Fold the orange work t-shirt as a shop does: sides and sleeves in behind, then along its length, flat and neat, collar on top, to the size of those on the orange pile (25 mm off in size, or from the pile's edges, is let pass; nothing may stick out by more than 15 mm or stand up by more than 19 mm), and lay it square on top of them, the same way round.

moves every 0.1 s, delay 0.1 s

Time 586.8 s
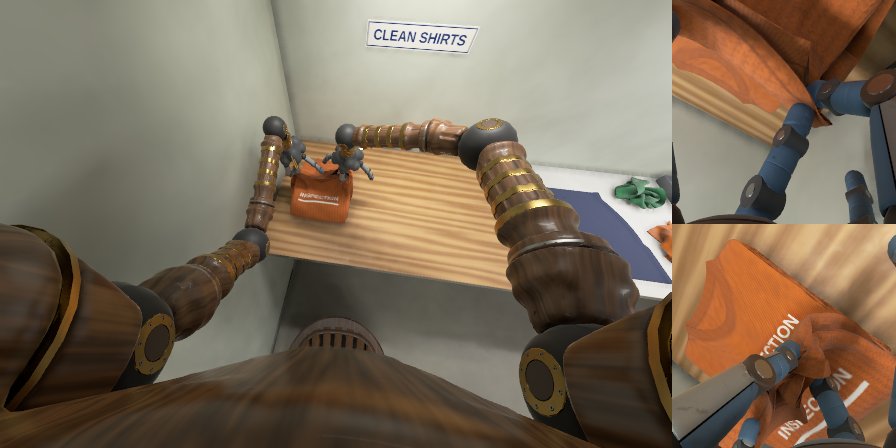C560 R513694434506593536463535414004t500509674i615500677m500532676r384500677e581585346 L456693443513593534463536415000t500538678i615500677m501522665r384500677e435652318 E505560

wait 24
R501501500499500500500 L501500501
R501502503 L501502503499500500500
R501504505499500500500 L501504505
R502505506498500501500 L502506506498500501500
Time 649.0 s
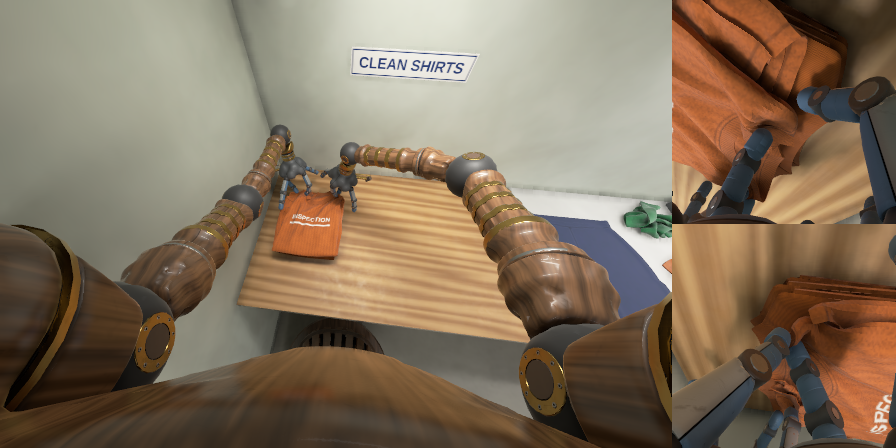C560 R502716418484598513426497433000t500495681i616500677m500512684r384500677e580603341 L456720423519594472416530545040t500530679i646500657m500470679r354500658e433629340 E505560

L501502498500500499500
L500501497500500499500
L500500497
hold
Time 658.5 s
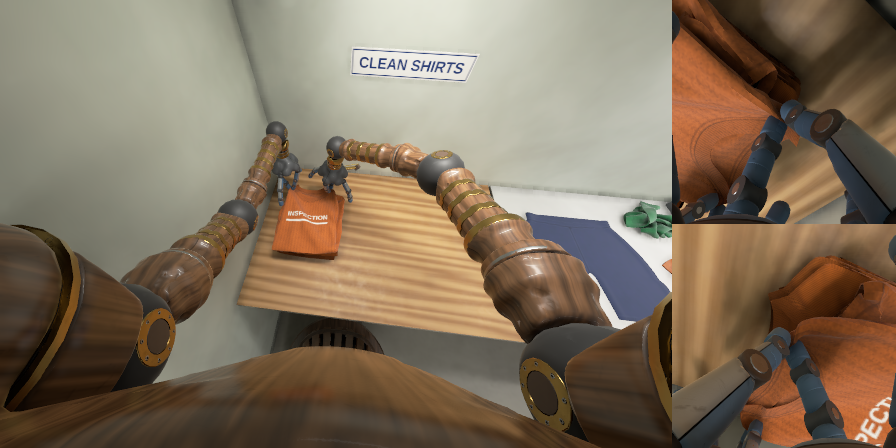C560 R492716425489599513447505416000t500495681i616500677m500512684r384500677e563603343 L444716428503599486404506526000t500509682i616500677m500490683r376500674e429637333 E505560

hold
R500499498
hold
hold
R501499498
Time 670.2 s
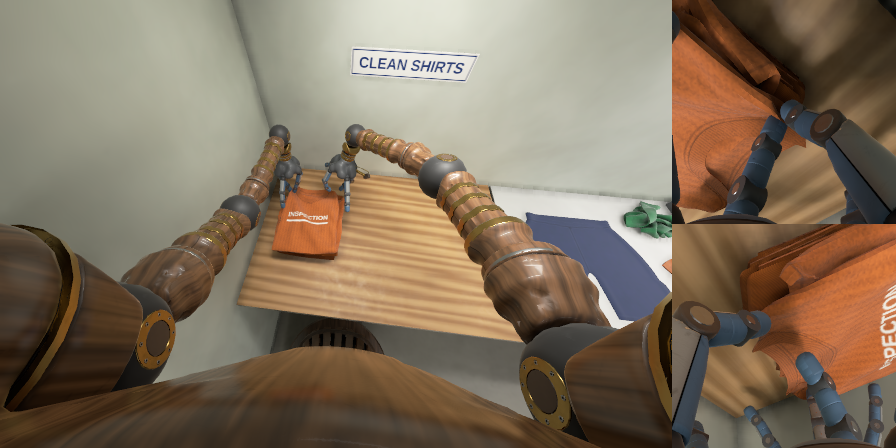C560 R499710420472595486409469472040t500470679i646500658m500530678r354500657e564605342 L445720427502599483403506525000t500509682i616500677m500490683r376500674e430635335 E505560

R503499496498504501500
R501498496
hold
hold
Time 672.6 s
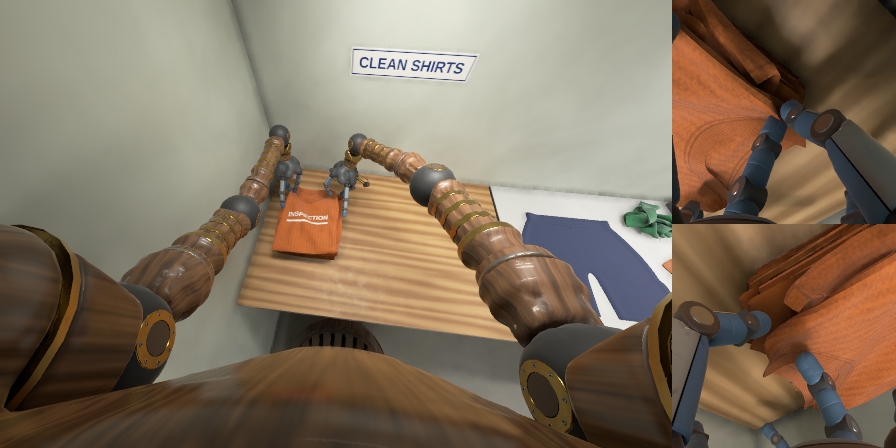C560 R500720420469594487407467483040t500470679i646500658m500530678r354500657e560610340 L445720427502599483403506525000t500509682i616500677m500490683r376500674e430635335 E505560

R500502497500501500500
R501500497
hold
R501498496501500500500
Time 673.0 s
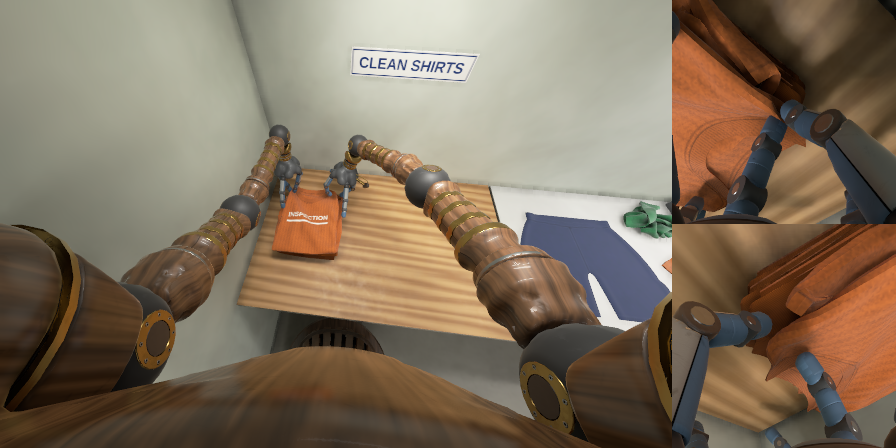C560 R500721420469594487407467484039t500471678i646500658m500530678r354500657e557611340 L445720427502599483403506525000t500509682i616500677m500490683r376500674e431635335 E505560

R501498496t500498501
hold
hold
Rt500498501
R501499497t500503501m500497501
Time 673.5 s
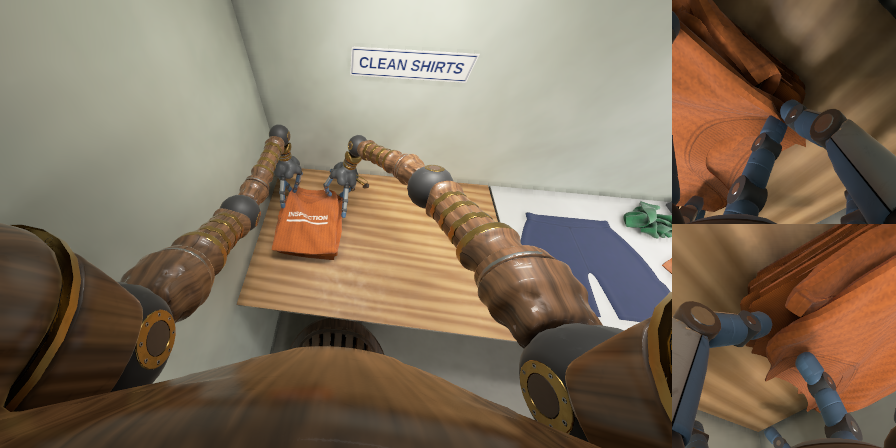C560 R500721420469594488407467484040t500471679i646500658m500530678r354500657e558611339 L445720427502599483403506525000t500509682i616500677m500490683r376500674e430635335 E505560

Rt500504500m500496500
R500500497t500505500m500495500
Rt500505500m500495500
R500499496t500504500m500495500
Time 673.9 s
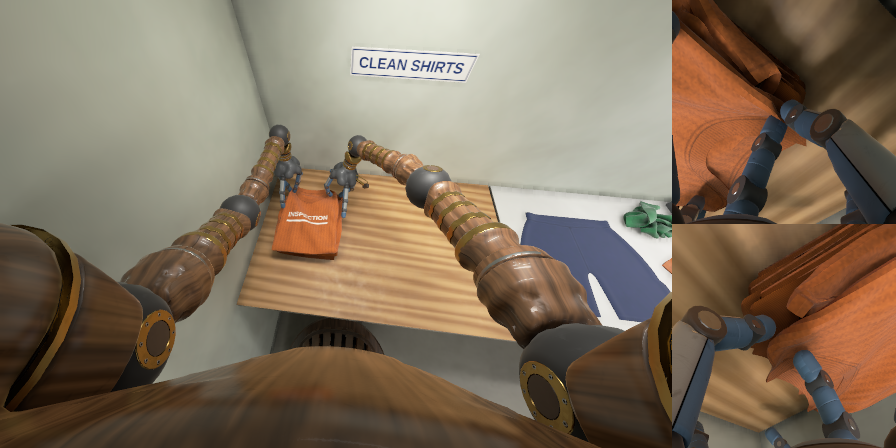C560 R499722420469594488407467484030t500477678i646500658m500526679r354500657e557611339 L445720427502599483403506525000t500509682i616500677m500490683r376500674e430635335 E505560

R501500496t500504500m500495500
Rt500504501m500495500
R501499497t500503501m500495500
R500500497t500504501m500494500
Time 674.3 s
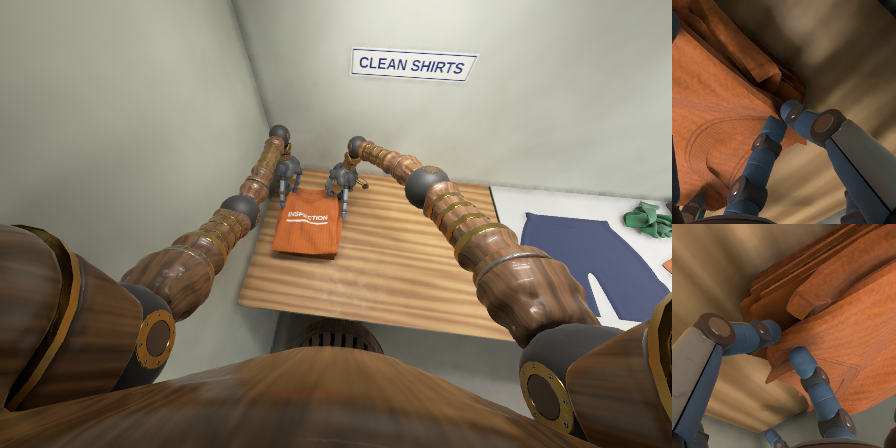C560 R499722420469594488407467484018t500483679i646500658m500520679r354500657e557612339 L445720427502599483403506525000t500509682i616500677m500490683r376500674e430635335 E505560

Rt500505500m500494500
Rt500504500m500494499
R500499496t500504500m500494499
R500499496t500504500m500494499
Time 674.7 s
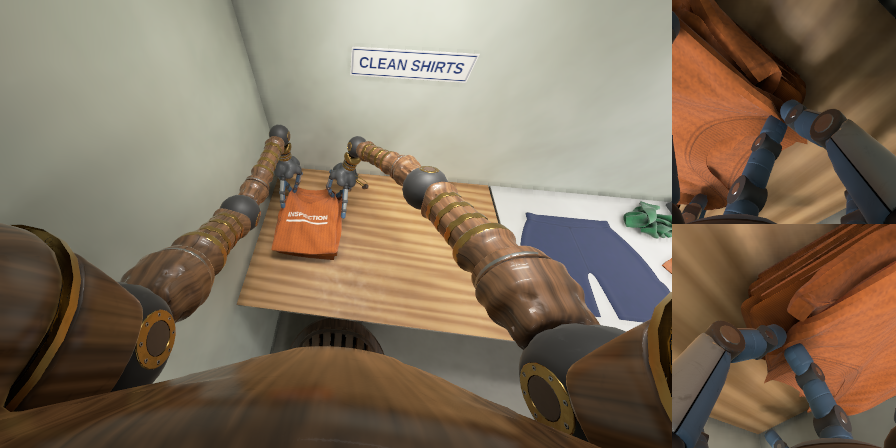C560 R499723420469594488407467484005t500490678i646500658m500514679r354500657e555612339 L445720427502599483403506525000t500509682i616500677m500490683r376500674e431635335 E505560

Rt500504501m500495500
R501499496t500504500m500493499
Rt500505500m500493499
R501500496t500510495i498500502m500483491r502500501
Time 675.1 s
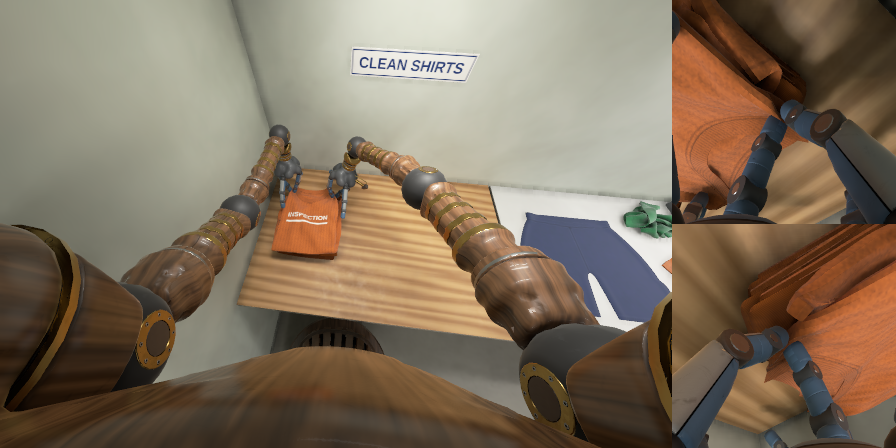C560 R499723420469594488407467484001t500492680i646500658m500513682r354500657e555612339 L445720427502599483403506525000t500509682i616500677m500490683r376500674e431635335 E505560

Rt500520488i494500505m500469480r505500504
Rt500528480i493500506m500458468r508500506
Ri492500506m500458469r508500506
Ri492500506r508500506
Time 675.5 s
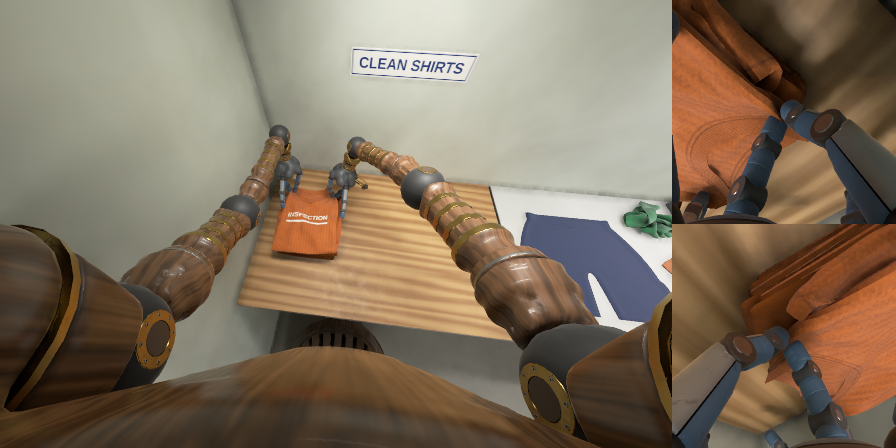C560 R499723420469594488407467484000t500493680i640500663m500512682r360500663e554612339 L445720427502599483403506525000t500509682i616500677m500490683r376500674e431635335 E505560

Ri492500506r508500506
Ri492500505r508500505
Ri492500505r508500505
Ri492500505r508500505
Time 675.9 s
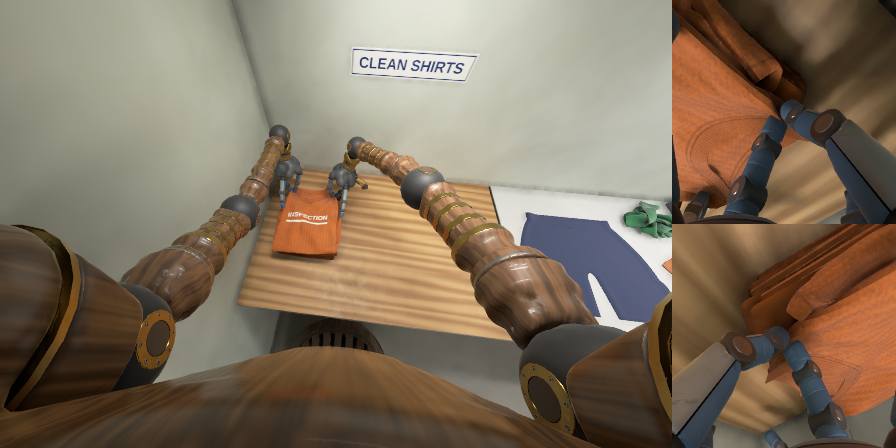C560 R499723420469594488407467484000t500493680i630500670m500512682r370500670e554612339 L445720427502599483403506525000t500509682i616500677m500490683r376500674e431635335 E505560

Ri492500505r508500505
Ri493500504r509500504
Ri496500502r506500503
Rr505500502
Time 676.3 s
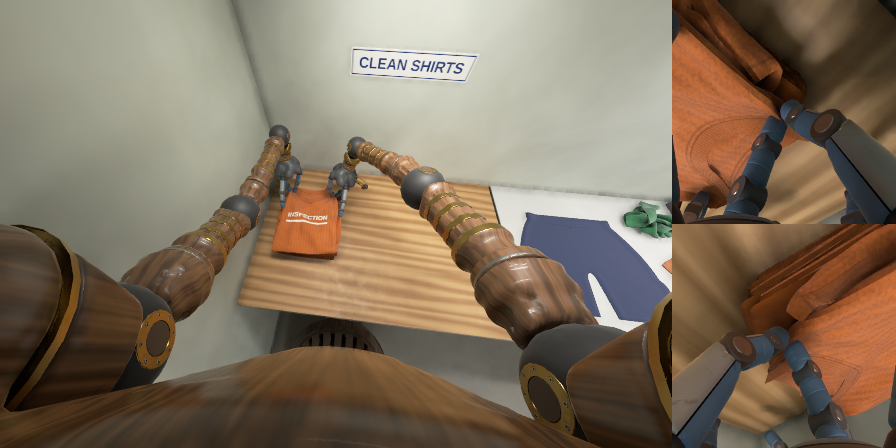C560 R499723420469594488407467484000t500493680i621500675m500512682r381500675e554612339 L445720427502599483403506525000t500509682i616500677m500490683r376500674e431635335 E505560

Ri498500500
hold
Ri497500501
Ri497500501
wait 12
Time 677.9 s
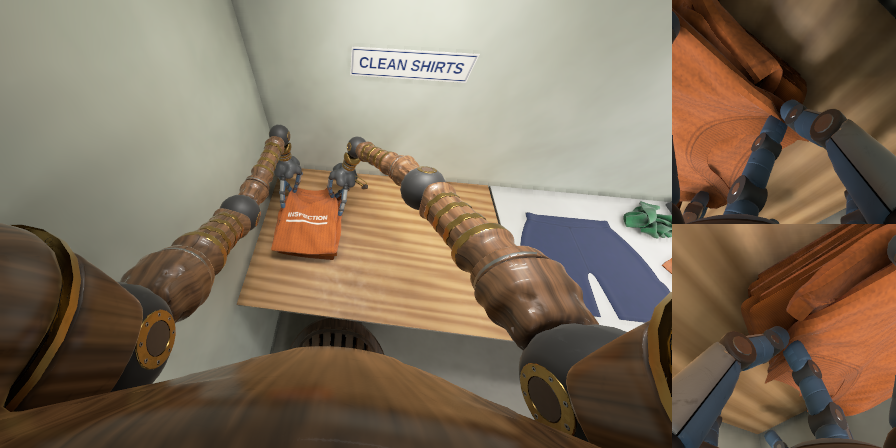C560 R499723420469594488407467484000t500493680i615500677m500512682r384500677e554612339 L445720427502599483403506525000t500509682i616500677m500490683r376500674e431635335 E505560

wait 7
R502498496 L501498498
R502496496
R502495496 L501497498
R502493496
R502491496 L501497498
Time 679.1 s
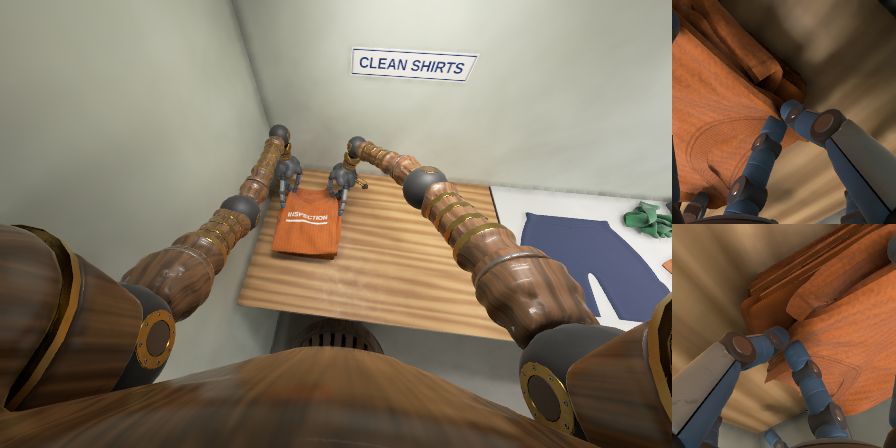C560 R499723420469594488407467484000t500493680i615500677m500512682r384500677e556612339 L445720427502599483403506525000t500509682i616500677m500490683r376500674e431635335 E505560

R503491497 L501496498
R503491497 L501496498
R503491496 L501496498
R505491496 L501496498
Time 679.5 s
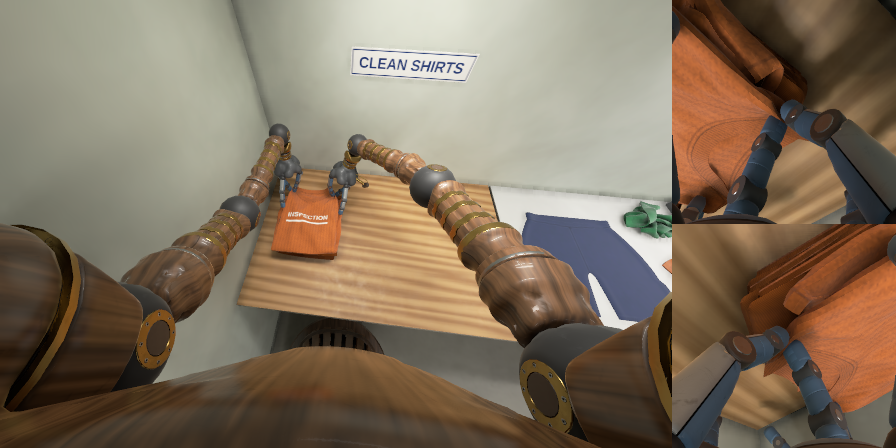C560 R499720420469594488407467484000t500493680i615500677m500512682r384500677e560611340 L445719427502599484403506525000t500509682i616500677m500490683r376500674e430635335 E505560

R505492496 L502496498
R505493497e499495502 L502496498
R505493497
R505494497 L501497497
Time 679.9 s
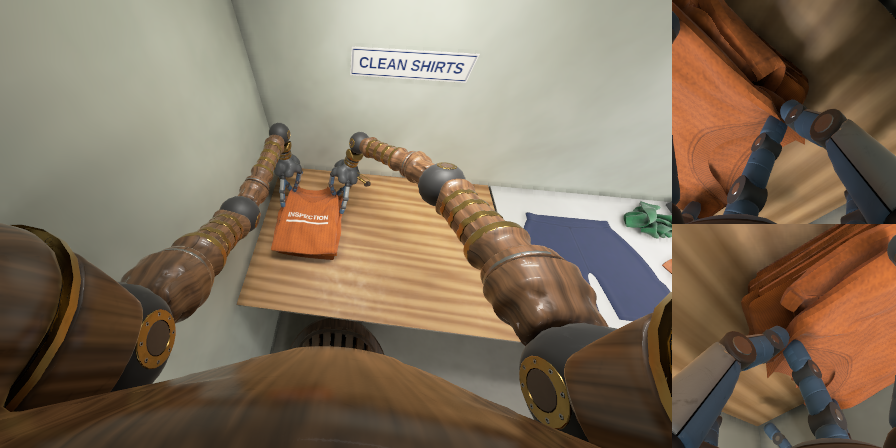C560 R501717419469594488407467484000t500493680i615500677m500512682r384500677e566609340 L445717427502599484403506525000t500509682i616500677m500490683r376500674e430635334 E505560

R506496497 L501497497
R505497497 L501497498
R504497497
R503498497 L502498498
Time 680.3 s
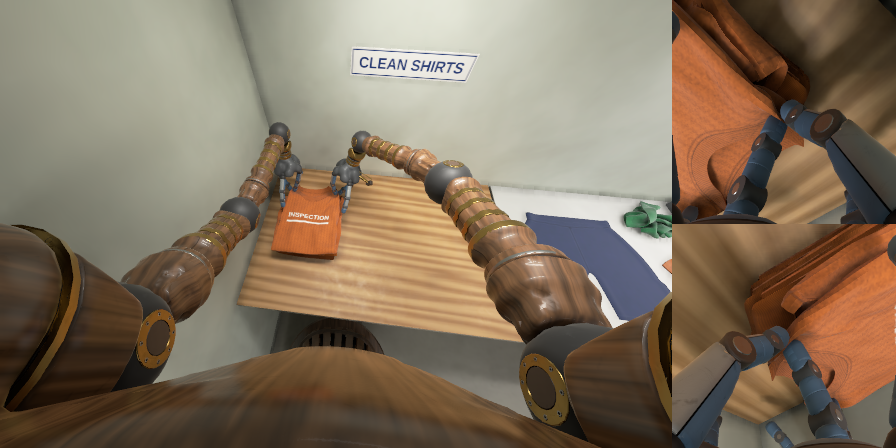C560 R503715419469594488407467484000t500493680i615500677m500512682r384500677e569608340 L445717426502599484403506525000t500509682i616500677m500490683r376500674e430636334 E505560

R503498498
hold
hold
hold
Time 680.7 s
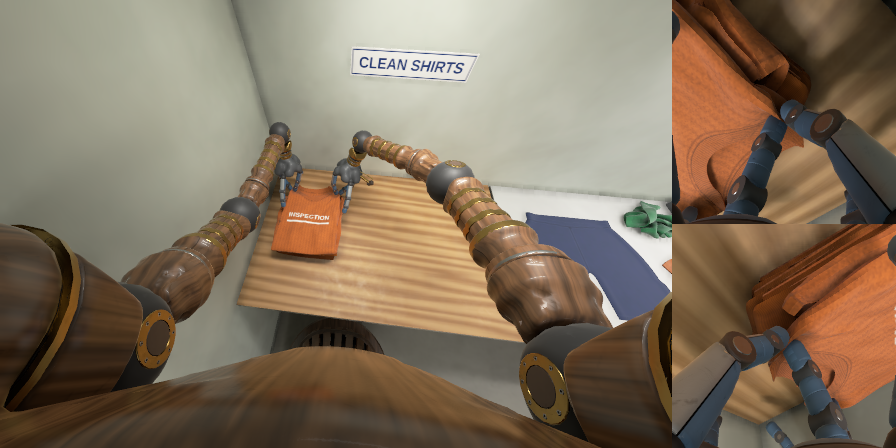C560 R503715419469594488407467484000t500493680i615500677m500512682r384500677e570608340 L446717426502599483403506525000t500509682i616500677m500490683r376500674e430636334 E505560

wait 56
R502499498
R503500498
R503501497 L501500498
R503501497 L501501498
R504502498 L500501498
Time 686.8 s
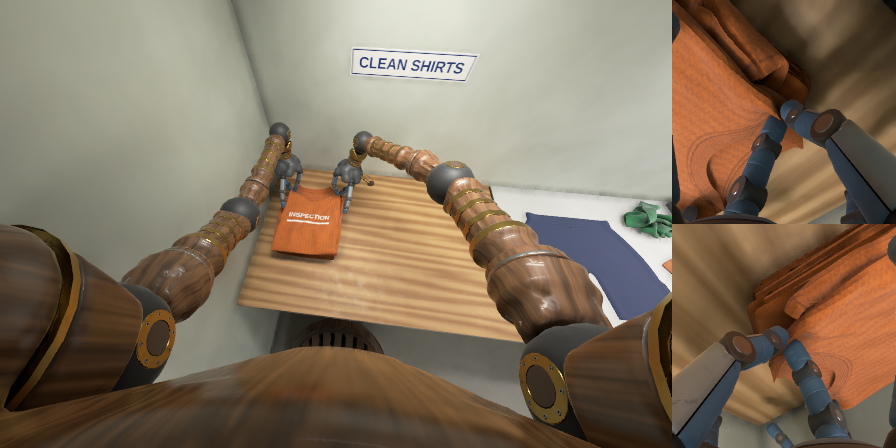C560 R504716418469594488407467484000t500493680i615500677m500512682r384500677e570609340 L446717426502599483403506525000t500509682i616500677m500490683r376500674e430636334 E505560

R504503498 L500501499
R503503497 L500501499
R503504498 L500501499
R503505498 L500502499
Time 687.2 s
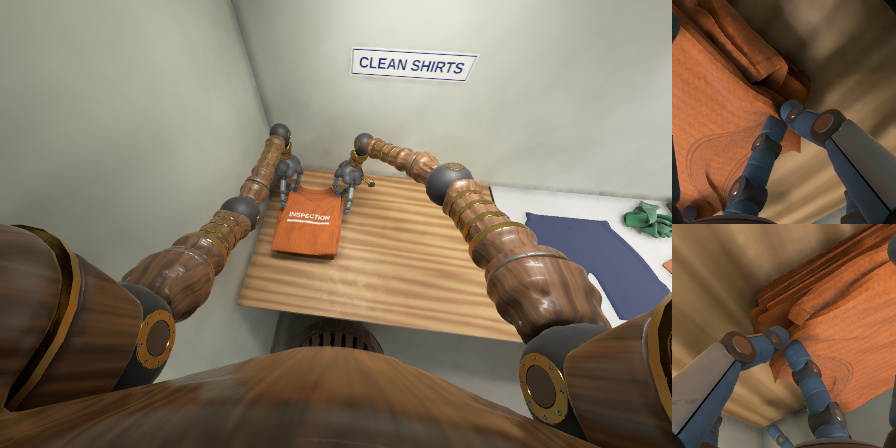C560 R505718418469594488407467484000t500493680i615500677m500512682r384500677e570610340 L446718426502599483403506525000t500509682i616500677m500490683r376500674e430635334 E505560

R502505498 L500502498
R501504498 L500502498
R501503498 L499502498
R501503497
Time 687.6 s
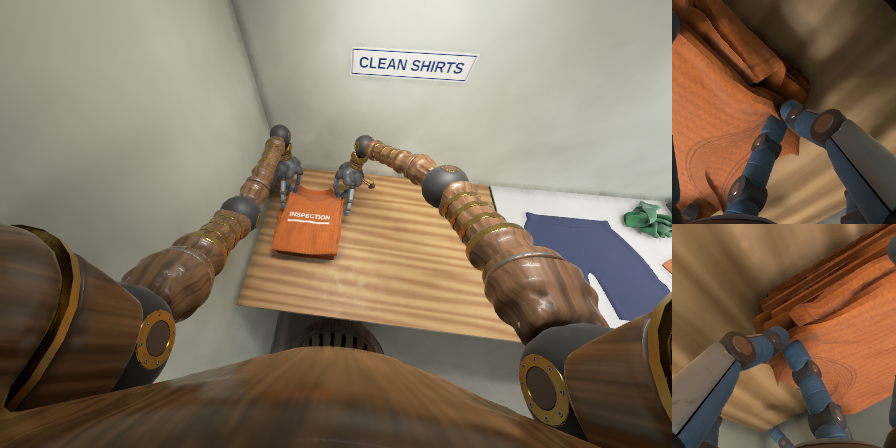C560 R506721418469594488407467484000t500493680i615500677m500512682r384500677e568611339 L446720427502599483403506525000t500509682i616500677m500490683r376500674e431635335 E505560

R501502498 L500500498
R502501498
L501500499
R501499498
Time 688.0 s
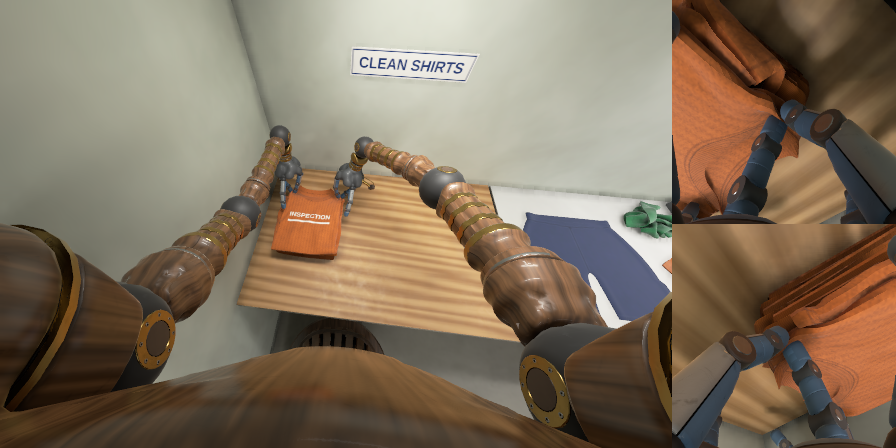C560 R506722418469594488407467484000t500493680i615500677m500512682r384500677e566612339 L445720427502599483403506525000t500509682i616500677m500490683r376500674e431635335 E505560

hold
hold
R501499497
Rt500525483i503500499m500462473r498500499 L500499497t500484491i503500498m500522488r496500498
R502499497t500507494i513500493m500479485r487500493 L499499497500500501500t500494495i514500492m500509493r487500491
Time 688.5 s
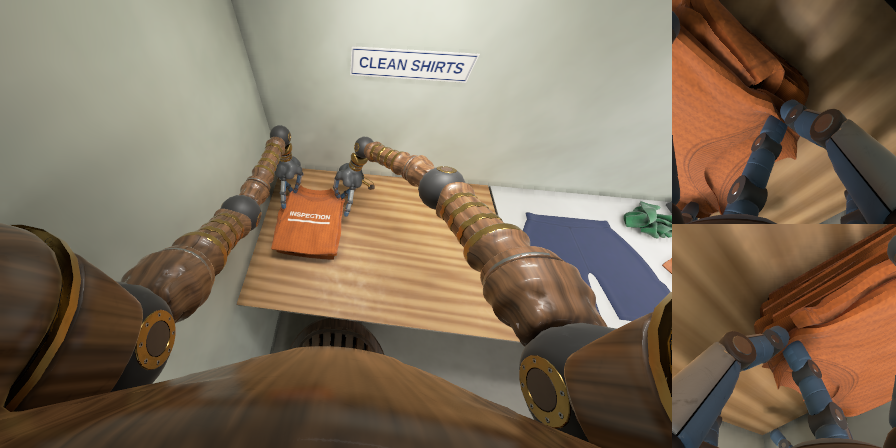C560 R506722419469594488407467484000t500493680i615500677m500512682r384500677e566612339 L445721427502599483403506525000t500509682i616500677m500490683r376500674e431635335 E505560

R503500498t500496496i525500485m500500495r479500488 L499499498500500502500t500507497i520500489m500492498r481500486
R504500498t500488500m500508498r477500486 L499499499501500503500t500508496i521500486m500486498r486500490
R504500498t500487500i514500490m500510499r482500487 L498500499501500503500t500512498i515500489m500488497r492500493
R504500498t500488501i509500493m500509500 L497501498500500503500t500507500i505500495m500493497r494500495
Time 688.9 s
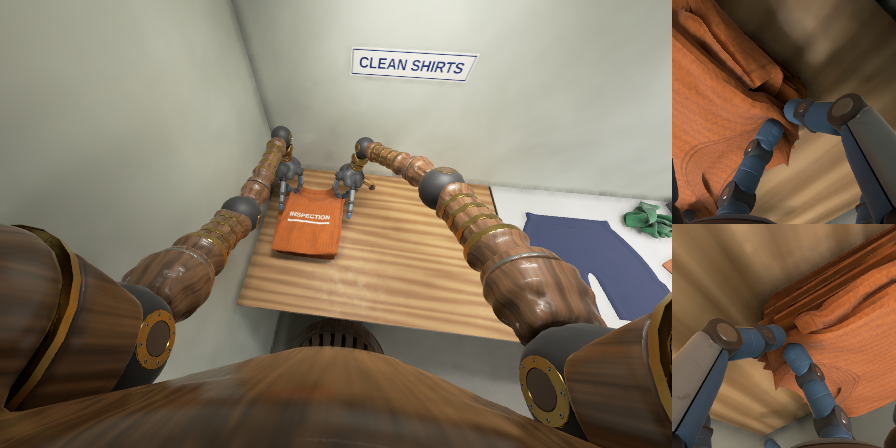C560 R507723419469594488407467484011t500485678i639500663m500515678r361500663e566612339 L445721427499599484403503525014t500516678i638500665m500482681r359500662e431635335 E505560

R504500498t500497500m500503500 L497500499500500503500t500502501i506500495m500499499r495500496
R504500498t500501500 L497500499501500503500m500501500
R504500498 L497500499r497500497
R504499497m500498500 L497500499500500502500i505500496m500502500
